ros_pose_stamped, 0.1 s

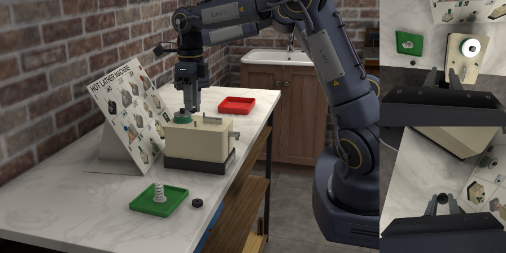R 597 -174 119, 0 0 -100, 83 56 0, 25. L 512 71 215, 0 1 -100, 0 -100 -1, 30. Base. Camera 132 1123 555, 32 -88 -34, -94 -34 -3
right_pose: {position: {x: 0.5973, y: -0.1742, z: 0.1193}, orientation: {x: -0.470, y: -0.883, z: 0.000, w: 0.003}}
right_gripper: {position: 0.0254}
left_pose: {position: {x: 0.5125, y: 0.0714, z: 0.2150}, orientation: {x: -1.000, y: 0.000, z: -0.001, w: 0.004}}
left_gripper: {position: 0.0299}
base: {forward: 0.0000, left: 0.0000, turn_left: 0.000}

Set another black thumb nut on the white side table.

right_pose: {position: {x: 0.5982, y: -0.1756, z: 0.0664}, orientation: {x: -0.476, y: -0.879, z: -0.002, w: 0.001}}
right_gripper: {position: 0.0198}
left_pose: {position: {x: 0.4997, y: 0.0244, z: 0.2044}, orientation: {x: -1.000, y: 0.000, z: -0.001, w: 0.002}}
base: {forward: 0.0001, left: 0.0000, turn_left: 0.000}
